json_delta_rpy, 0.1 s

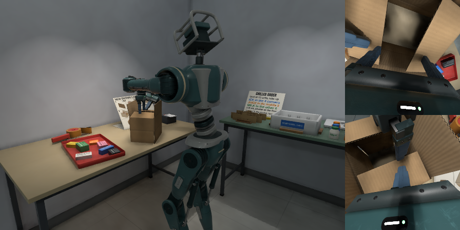R 586 -99 211, 0 68 -73, 94 25 23, 0. L 542 -13 216, 1 1 -100, -58 82 0, 110. Base. Camera -631 980 552, 64 -73 -24, -75 -66 0

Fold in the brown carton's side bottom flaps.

{"right": {"position": {"x": 0.7, "y": -0.8, "z": 1.0}}, "left": {"position": {"x": 0.7, "y": -0.8, "z": -5.0}}}
